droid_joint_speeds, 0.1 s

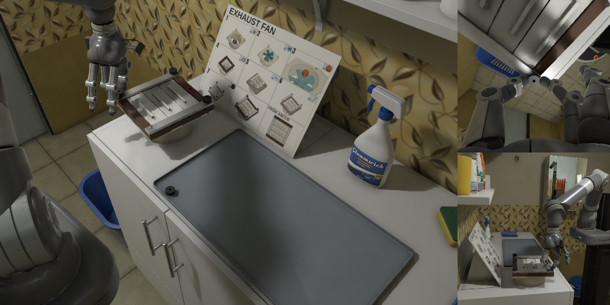R joints -66 46 -39 84 10 75 154, 527 398 129, -4 -2 -100, -91 -42 4, 21, tips 0 -23 176, 30 95 176, 0 22 178, -30 94 176. Torso joints 782. Camera 26 -464 809, 53 47 -71, 65 -76 -2

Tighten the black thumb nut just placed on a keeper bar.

[0.00, -0.01, -0.01, -0.01, -0.02, 0.03, 0.00, 0.86, 0.000, -0.021, 0.000, 0.000, 0.000, 0.000, 0.000, 0.021, 0.000, 0.000, 0.000, 0.000, 0.000]
